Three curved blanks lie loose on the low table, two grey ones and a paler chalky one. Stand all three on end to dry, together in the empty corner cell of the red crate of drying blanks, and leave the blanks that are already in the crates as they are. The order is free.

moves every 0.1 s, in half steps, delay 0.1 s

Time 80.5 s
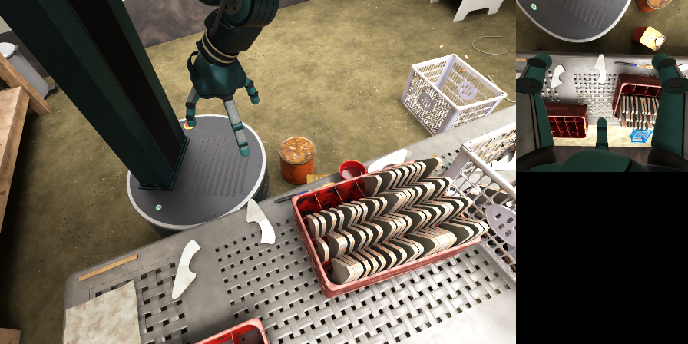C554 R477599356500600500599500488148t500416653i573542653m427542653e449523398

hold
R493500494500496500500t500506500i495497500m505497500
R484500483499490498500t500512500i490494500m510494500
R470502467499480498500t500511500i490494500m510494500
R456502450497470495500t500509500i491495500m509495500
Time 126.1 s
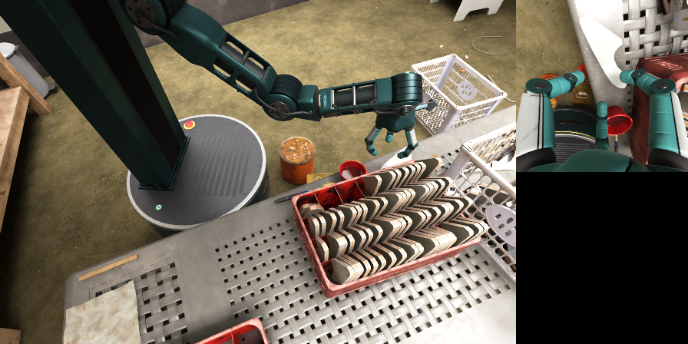C554 R579659381508599490466493406060t500462653i533519653m467519653e505613387

hold
R500502500
R502504499t500503500i497498500m503498500
R511514497502500501500t500509500i492496500m508496500
R519526493504500501500t500512500i489494500m511494500
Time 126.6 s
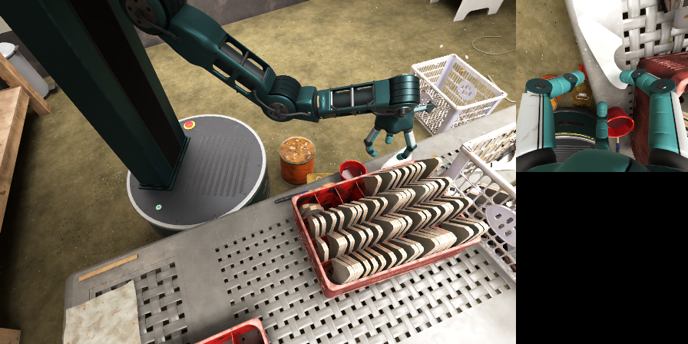C554 R579660380508599489466493406057t500464653i532518653m468518653e506613387

R521536491506500502500t500512500i489494500m511494500
R519538491505500504500t500504499i495497499m505497499
R512530493505500504500t500502500i498499500m502499500
R505522497505500504500t500502499i498499499m502499499
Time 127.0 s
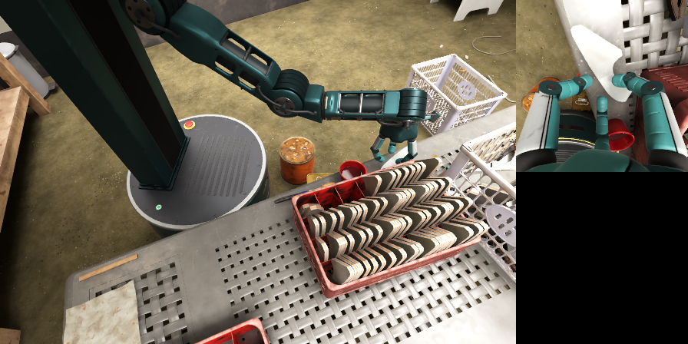C554 R583667379506600493466495406033t500476653i522513653m478513653e510607385

R502514499505500504500t500506499i494497498m506497498
R502508499505500504500t500501500i499499500m501499500
Rt500503499i495497499m505497499
R498510499503500503500t500504498i493496498m506496498
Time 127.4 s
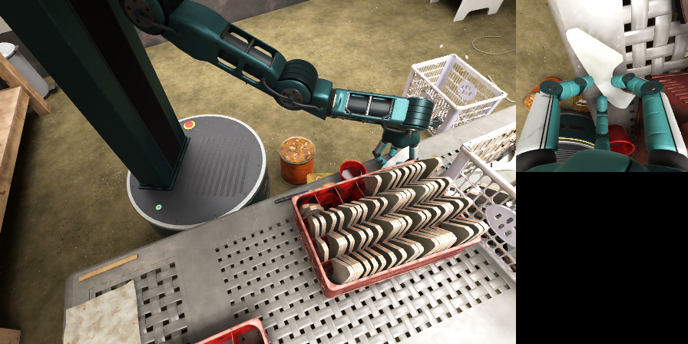C554 R584670379504600497466498406031t500477652i521512652m480512652e514600383

R494508500501494502500
R491506502501486502500
R486506504501476502500
R484506506501468502500t500503499
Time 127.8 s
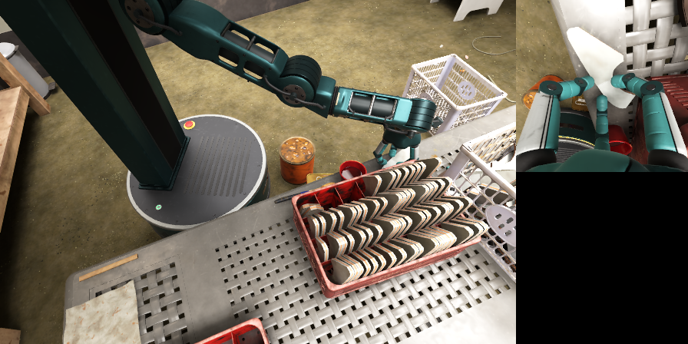C554 R584670379503600498470499405029t500478651i521512652m480511652e515597382

R481506507499464502500t500503499i492495497m506496497
R479504509499464502500t500504498i491495496m507496496
R478506511499464502500t500504499i490494496m508495496
R478506511498464501500t500504499i490494496
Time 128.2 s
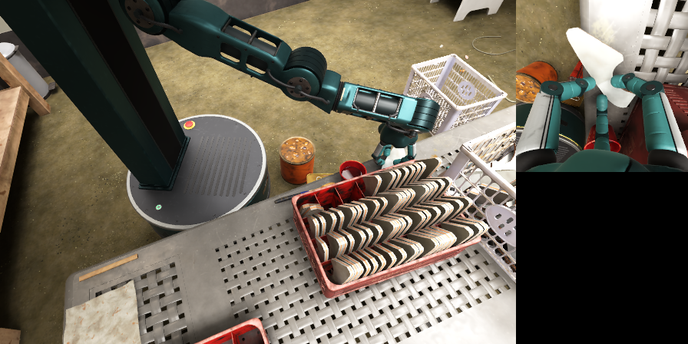C554 R580669380504600498498498400026t500481650i521512652m482510651e517593382

R480506511489470501500
R482506512483476501500
R485506510485484500500t500502499
R488506505489490501500t500501499i490494496m506497497
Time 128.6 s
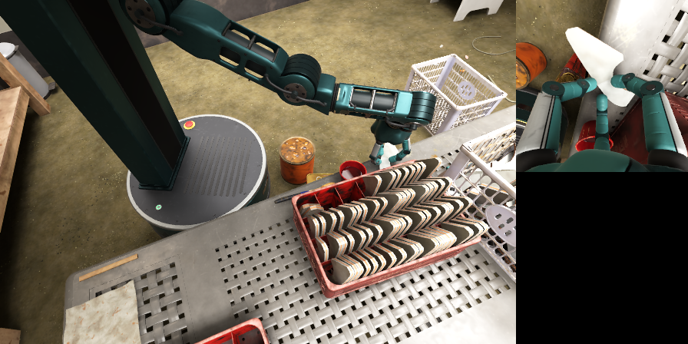C554 R578669381506600492517491402025t500482650i521512652m483510651e514600386

R493506504493494502500t500499500i491495496m504498498
Ri492495497m503498499
R496504501t500500501i490494496m504498498
Rt500501500i489494495m505497497
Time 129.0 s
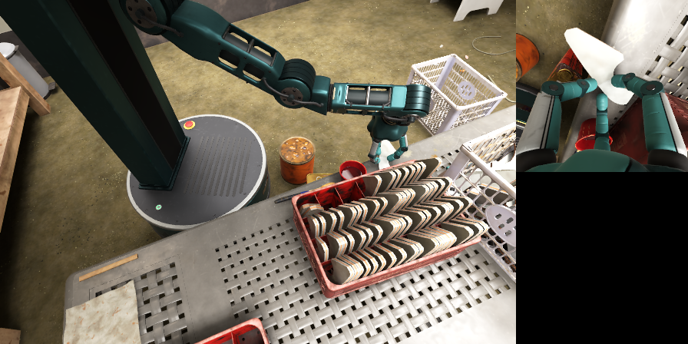C554 R577669382507599487521486403024t500483649i521512652m484509650e513604388

hold
Rm505497498
R498504499500500500500t500497501i493496497m501500499
R500502500t500490502i501500499m493504501
Rt500485503i506503500m488507502
R500498500t500486503i507504501m487507503
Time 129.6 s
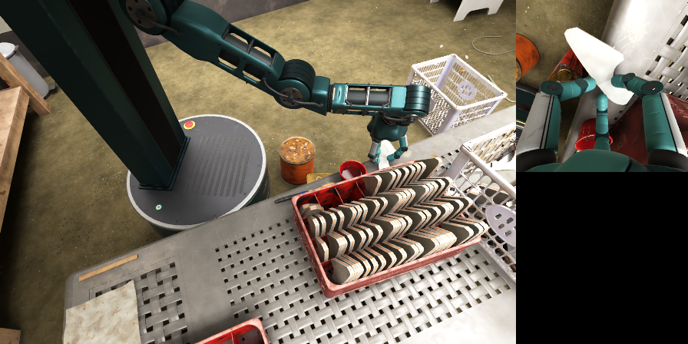C554 R577670382507599487521486403029t500478650i521512652m482511650e513604388

R500488500i508505501m492505501
R502476501498504501500i504502500
R504470507482520505500i501501500m499500500
R508468515466536509500
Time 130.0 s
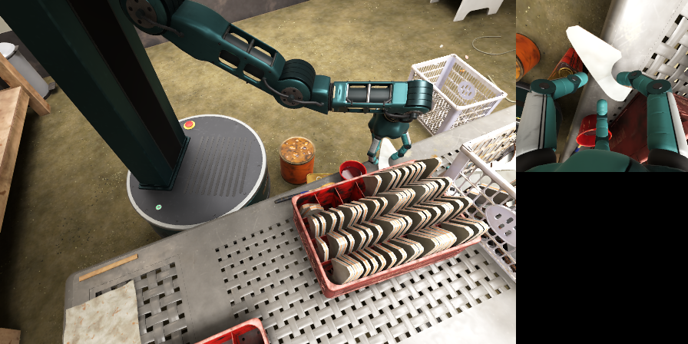C554 R577666382505599485518484403050t500467653i529517652m472516652e513604388

R511476520459544507500
R514482518456546502500t500501500
R512490518457548496500
R512494518458548488500
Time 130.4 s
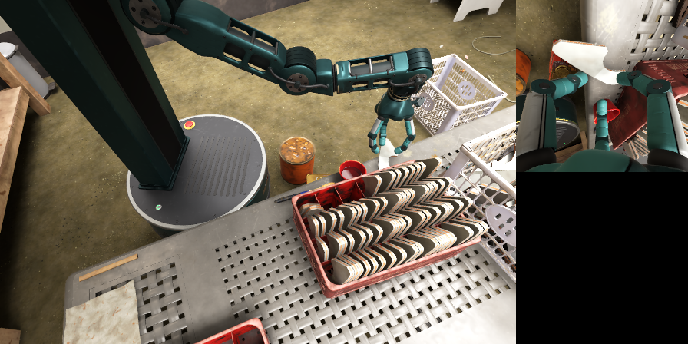C554 R579661385492589456488455411049t500467653i529517652m472516652e515602398

R511496520460548480500
R511498520463546475500
R512500518468544466500
R512504518470540460500
